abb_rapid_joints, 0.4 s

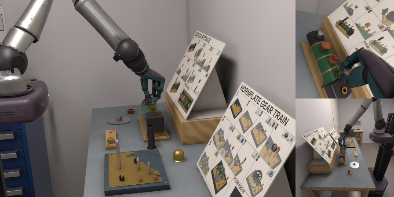R joints -41 42 -40 111 -80 -37 73, 534 150 142, 0 1 -100, 80 60 0, 5, tips 15 36 124, 24 56 125, 6 57 125, -10 43 56, -22 42 51. Torso joints 815. Base. Camera 416 -1392 584, 6 96 -27, 99 -8 -6
MoveAbsJ [-41.4,42.1,-39.7,110.7,-80.4,-37.2,73.1], vmax, fine, tool0;
g_MoveTo 5.0;
Set_thumb [14.7,36.3,124.2];
Set_index [23.9,55.8,125.4];
Set_middle [6.2,56.8,125.4];
Set_ring [-9.7,42.6,56.0];
Set_little [-21.9,41.8,50.7];
Set_torso [814.6];
Set_base [0.0,0.0,0.0];

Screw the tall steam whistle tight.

MoveAbsJ [-41.2,36.0,-21.9,112.3,-69.7,8.7,103.2], vmax, fine, tool0;
g_MoveTo 0.0;
Set_thumb [16.8,48.4,120.0];
Set_index [22.1,50.2,123.5];
Set_middle [5.6,52.2,122.6];
Set_ring [-9.8,42.8,55.9];
Set_little [-21.5,41.8,50.7];
Set_base [0.1,-0.1,0.0];
